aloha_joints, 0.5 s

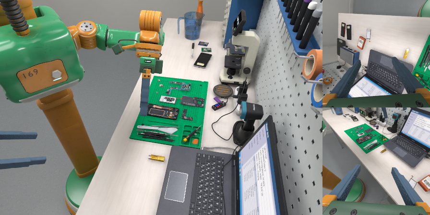R joints 56 53 -34 99 -63 87 -48, 357 -89 1031, -4 80 -60, 100 2 -4, 80. L joints 68 56 -27 102 -90 103 -79, 416 200 1064, 39 -39 -83, -77 36 -53, 80. Torso joints 784. Camera 833 9 1514, -61 36 -70, 54 84 -3
[1.191, 0.980, -0.470, 1.785, -1.572, 1.789, -1.377, 1.00, 0.983, 0.917, -0.602, 1.723, -1.105, 1.522, -0.832, 1.00, 0.784]

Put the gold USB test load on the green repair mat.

[1.471, 0.932, -0.936, 1.681, -1.522, 1.765, -1.519, 1.00, 0.976, 0.919, -0.601, 1.724, -1.105, 1.519, -0.837, 1.00, 0.786]
